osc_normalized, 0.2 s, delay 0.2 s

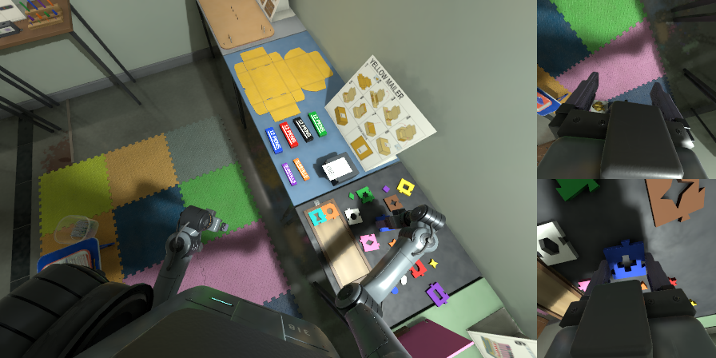R 418 -460 33, 0 0 -100, 41 -91 0, 62. L 200 250 58, 0 0 -100, 0 -100 0, 94. Base. Camera 210 15 833, 30 9 -95, 29 -96 0

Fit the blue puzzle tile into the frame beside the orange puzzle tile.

[-0.056, 0.182, 0.008, -0.003, -0.002, 0.351, -0.12, 0.000, 0.000, 0.000, 0.000, 0.000, 0.000, -1.00, 0.000, 0.000, 0.000]
